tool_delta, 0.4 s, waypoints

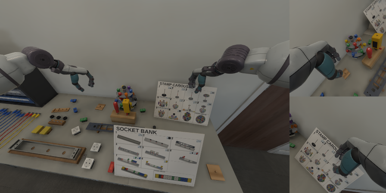R 317 371 492, 0 100 -1, -8 1 100, 35, tips 21 30 153, 34 86 155, 9 86 155. L -386 377 516, 1 100 0, -51 0 -86, 40, tips 21 -28 153, 34 -88 155, 9 -89 154. Base. Head 0 42. Camera 1459, 0 67 74, 100 0 0

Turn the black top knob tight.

R500500501500500500501t500500500i500500500m500500500 L470545493500500479501t500500500i500499500m500500500 B500500500
